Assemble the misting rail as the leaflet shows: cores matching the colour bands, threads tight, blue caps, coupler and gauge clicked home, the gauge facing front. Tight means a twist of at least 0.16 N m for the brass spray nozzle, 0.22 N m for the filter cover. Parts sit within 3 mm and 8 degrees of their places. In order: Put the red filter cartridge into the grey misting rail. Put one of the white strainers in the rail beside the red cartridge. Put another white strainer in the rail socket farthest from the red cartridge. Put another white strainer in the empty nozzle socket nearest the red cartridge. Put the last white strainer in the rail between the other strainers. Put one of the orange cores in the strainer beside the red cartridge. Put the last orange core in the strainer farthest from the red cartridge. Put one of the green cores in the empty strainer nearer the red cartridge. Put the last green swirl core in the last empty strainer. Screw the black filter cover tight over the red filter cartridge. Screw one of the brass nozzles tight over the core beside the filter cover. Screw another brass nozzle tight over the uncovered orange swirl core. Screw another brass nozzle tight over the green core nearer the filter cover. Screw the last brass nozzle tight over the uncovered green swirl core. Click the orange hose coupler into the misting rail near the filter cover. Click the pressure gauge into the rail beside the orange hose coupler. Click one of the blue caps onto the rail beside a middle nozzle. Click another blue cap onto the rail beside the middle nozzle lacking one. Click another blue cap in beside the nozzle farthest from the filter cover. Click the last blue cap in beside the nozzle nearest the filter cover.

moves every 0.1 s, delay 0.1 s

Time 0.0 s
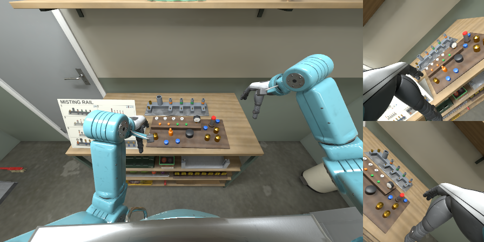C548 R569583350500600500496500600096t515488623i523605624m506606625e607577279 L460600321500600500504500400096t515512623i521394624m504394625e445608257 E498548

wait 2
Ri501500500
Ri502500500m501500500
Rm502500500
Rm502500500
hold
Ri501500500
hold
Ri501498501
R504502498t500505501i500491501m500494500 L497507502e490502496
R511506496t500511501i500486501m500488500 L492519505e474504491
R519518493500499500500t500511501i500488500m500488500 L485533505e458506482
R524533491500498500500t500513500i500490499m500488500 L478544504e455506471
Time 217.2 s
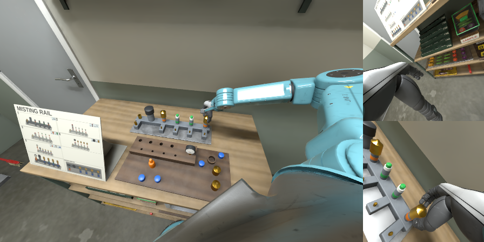C545 R534615374501600500478500598039t515520624i524574625m507574625e600540320 L399669205500600500550500413096t515512623i521394624m504394625e434572136 E470546

R500499502500465501500
R501500502500470501500
R501500502500471501500
R501500502500470500500
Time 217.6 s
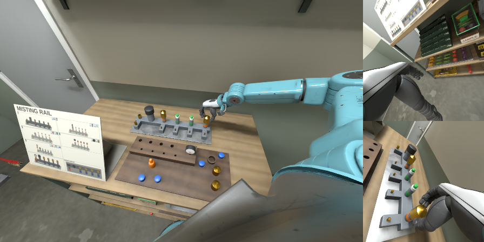C545 R534615374501600500435501576039t515520624i524574625m507574625e604539317 L399669205500600500550500413096t515512623i521394624m504394625e434572136 E470546

R500500501500470500500
R499500500500469500500e491508508
R500500500500467500500
R500500500500459500500e481514515
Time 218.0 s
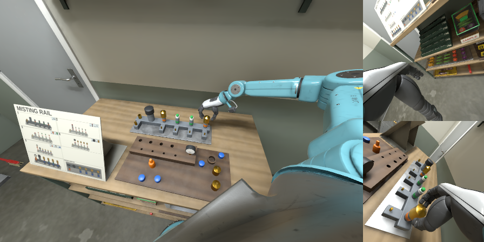C545 R534615374501600500409501542039t515520624i524574625m507574625e601540319 L399669205500600500550500413096t515512623i521394624m504394625e434572136 E470546

R499499500500449501500
R499501499499444501500
R499500500500443500500
R499500501500443499500e442506526
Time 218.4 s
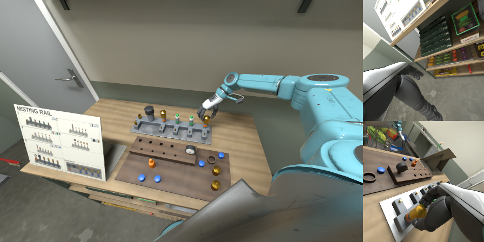C545 R534615374500600500405499469039t515520624i524574625m507574625e590546327 L399669205500600500550500413096t515512623i521394624m504394625e434572136 E470546

R500500500500443499500
R500499501501443499500
R500500501501443499500e444499510
R501499501501443498500
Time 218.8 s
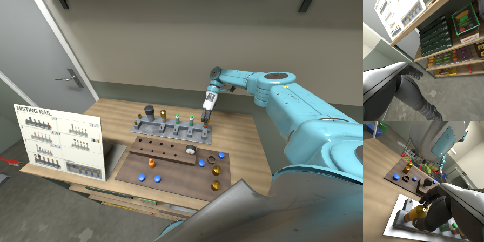C545 R534615374498600500458499409039t515520624i524574625m507574625e566549336 L399669205500600500550500413096t515512623i521394624m504394625e434572136 E470546

R501498501501447498500
R501499501501466498500
R501500502501486498500
hold
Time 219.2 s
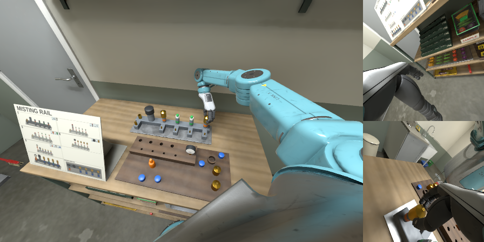C545 R534615374499600499525500403039t515520624i524574625m507574625e553548338 L399669205500600500550500413096t515512623i521394624m504394625e434572136 E470546

hold
hold
hold
Rt500504500i500495500m500495500
R500500500500501500500
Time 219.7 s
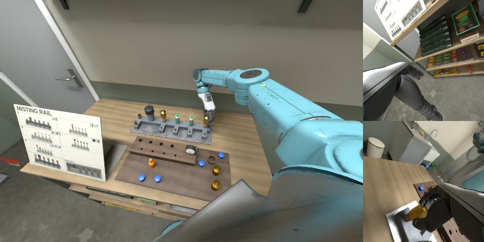C545 R534615375500600500528500404039t515520624i524574625m507574625e552548338 L399669205500600500550500413096t515512623i521394624m504394625e434572136 E470546

Rt500504500i500495500
R500500500500501500500t500504500i500495500m500495500
R500500500500501500500i500495500m500495500
R500500500500503500500t500499500i499500500m499500500
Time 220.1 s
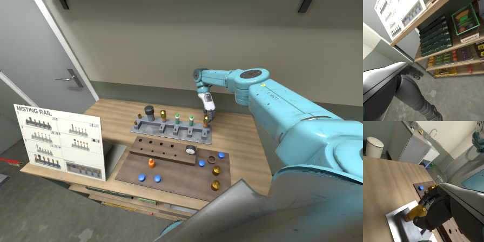C545 R534615374500600500526500404029t515524624i524568626m507569625e552548338 L399669205500600500550500413096t515512623i521394624m504394625e434572136 E470546

R500500500500511500500t500508498i499497499m499497498
R500500500500521500500t501517496i499493498m499493497
R501500500500537500500t502523493i499489497m500489496
R501500500501551500500e537498496
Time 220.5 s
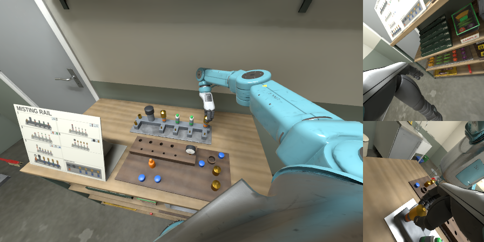C546 R534615374500600500504500400026t515526624i524567625m506567625e554548338 L399669205500600500550500413096t515512623i521394624m504394625e434572136 E470546

R501500500501558500500t503522494i498488497m500489497
R501500500500560501500
R501500500500560501500e563492480
R501500500500560501500t504522493
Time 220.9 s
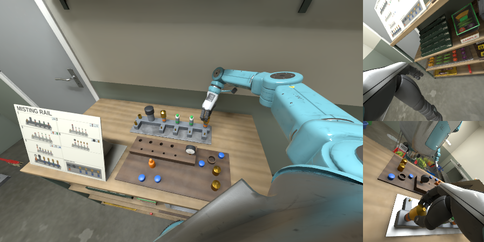C545 R534615375501600500429501430025t514527624i524567625m506567625e573548335 L399669205500600500550500413096t515512623i521394624m504394625e434572136 E470546

R501501500500560500500
R501501499500559500500
R500500499501550501500
R500500499501541501500
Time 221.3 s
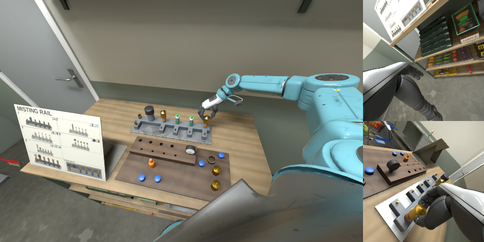C545 R534615375501600499400501497025t515527624i524567625m506567625e595544324 L399669205500600500550500413096t515512623i521394624m504394625e434572136 E470546

R500501499500536500500
R500501499500534500500
R500500499500532500500
R500501499500532500500
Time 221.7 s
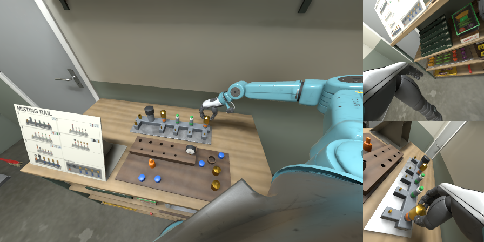C545 R534615375501600500414501551025t515527624i524567625m506567625e603542317 L399669205500600500550500413096t515512623i521394624m504394625e434572136 E470546

R500501499500532500500
R500501499500535500500
R500500500500539500500
R499500500500542500500e487500513
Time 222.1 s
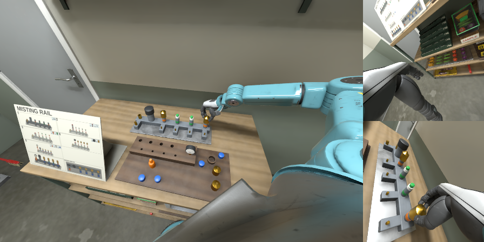C545 R534615374500600500452500588025t515527624i524567625m506567625e604542316 L399669205500600500550500413096t515512623i521394624m504394625e434572136 E470546

R499501500500548500500
R499500500500555500500
R500500500500559500500
R500500501499560499500e452507529
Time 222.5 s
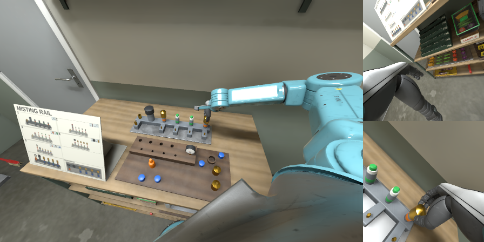C545 R534615374499600500522500597025t515527624i524567625m506567625e596543323 L399669205500600500550500413096t515512623i521394624m504394625e434572136 E470546

R500500501499561499500
R500500500499561499500
R500500500499560499500e455509516
R500500500499560499500
